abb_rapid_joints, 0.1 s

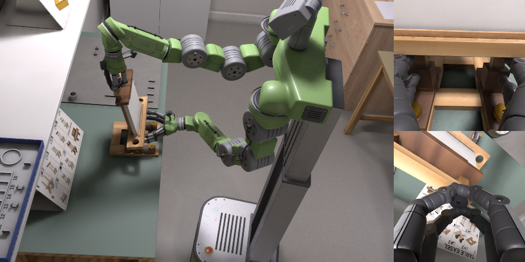R joints -20 65 35 15 110 160 -5, 643 10 413, -2 0 -100, -71 70 2, 0, tips 20 -6 147, 18 2 144, -18 6 146, -18 -1 145. L joints -55 -1 32 42 74 75 -7, 551 -78 98, 96 18 -21, 19 -98 0, 124, tips 19 70 146, 18 -70 147, -18 -70 147, -18 70 147. Torso joints 784. Base. Camera 234 1166 1579, 4 -65 -76, -98 -18 10
T_ROB_R: MoveAbsJ [-20.2,65.4,35.0,15.4,110.1,159.7,-5.2], vmax, fine, tool0;
T_ROB_R: g_MoveTo 0.0;
T_ROB_R: Set_thumb [19.7,-5.8,146.8];
T_ROB_R: Set_index [18.4,2.2,143.6];
T_ROB_R: Set_middle [-18.4,5.5,146.1];
T_ROB_R: Set_ring [-18.4,-0.9,145.3];
T_ROB_L: MoveAbsJ [-54.8,-1.3,31.9,42.2,73.9,74.8,-7.4], vmax, fine, tool0;
T_ROB_L: g_MoveTo 123.9;
T_ROB_L: Set_thumb [18.8,69.9,146.2];
T_ROB_L: Set_index [18.4,-69.9,146.6];
T_ROB_L: Set_middle [-18.4,-70.3,146.9];
T_ROB_L: Set_ring [-18.4,70.4,146.7];
Set_torso [783.8];
Set_base [0.0,0.0,0.0];

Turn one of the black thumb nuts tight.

T_ROB_R: MoveAbsJ [-20.0,65.0,35.0,16.5,109.6,160.9,21.2], vmax, fine, tool0;
T_ROB_R: Set_thumb [18.7,1.3,143.6];
T_ROB_R: Set_index [18.4,-1.4,143.1];
T_ROB_R: Set_middle [-18.4,-1.9,142.7];
T_ROB_R: Set_ring [-18.4,4.7,142.2];
T_ROB_L: MoveAbsJ [-54.7,-1.3,32.0,42.3,74.0,74.7,-7.4], vmax, fine, tool0;
T_ROB_L: g_MoveTo 122.5;
T_ROB_L: Set_thumb [18.8,69.8,146.2];
T_ROB_L: Set_index [18.4,-70.1,146.9];
T_ROB_L: Set_middle [-18.4,-70.6,146.8];
T_ROB_L: Set_ring [-18.4,71.2,146.9];
Set_base [0.0,-0.1,0.0];
